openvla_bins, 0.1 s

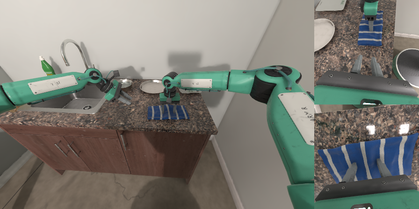R 72 41 698, 1 80 61, -100 3 -2, 59. L -159 -24 630, 66 48 57, 2 76 -65, 26. Camera 1381, 0 -80 -61

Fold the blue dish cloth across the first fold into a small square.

128 124 126 128 128 128 136 128 128 128 128 128 128 61
